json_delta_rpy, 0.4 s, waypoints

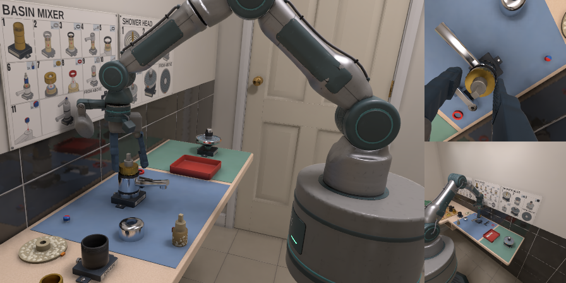R 658 -40 105, 1 0 -100, 93 36 1, 60. Base. Camera 396 845 472, 1 -95 -30, -100 -3 7

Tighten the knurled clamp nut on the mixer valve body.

{"arm": {"position": {"x": -15.6, "y": 19.5, "z": 0.0}, "rotation": {"roll": -0.1, "pitch": 0.1, "yaw": 50.4}}, "base": {"forward": 0.5, "left": 0.3, "turn_left": 0.0}}
